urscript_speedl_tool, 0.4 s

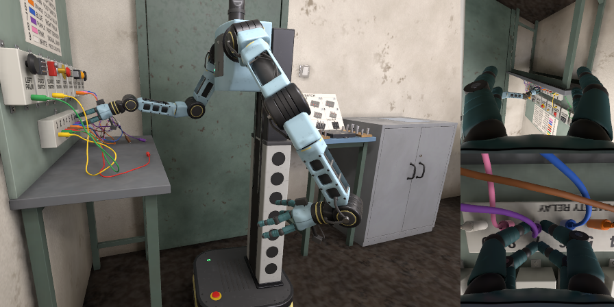R -648 143 1141, -89 33 -32, 34 0 -94, 7, tips 19 -13 129, 19 11 130, -19 6 128, -19 -4 128. L 140 378 732, -76 39 52, -52 13 -85, 112, tips 19 66 131, 19 -66 131, -19 -66 131, -19 66 131. Base. Camera 1101, 1 24 97, 100 -2 0

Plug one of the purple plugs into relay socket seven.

speedl(in_tool([0.000, 0.000, 0.003, 0.00, 0.00, 0.00]), a=5) # right
rq_move(218) # right
set_thumb([0.001, -0.060, 0.024]) # right
set_index([0.000, 0.084, 0.044]) # right
set_middle([0.000, 0.070, 0.036]) # right
set_ring([0.000, -0.070, 0.039]) # right
speedl(in_tool([0.000, 0.000, 0.000, 0.00, 0.00, 0.00]), a=5) # left
rq_move(0) # left
set_thumb([0.000, 0.000, 0.000]) # left
set_index([0.000, 0.000, 0.000]) # left
set_middle([0.000, 0.000, 0.000]) # left
set_ring([0.000, 0.000, 0.000]) # left
set_base([-0.001, 0.000, -0.002])
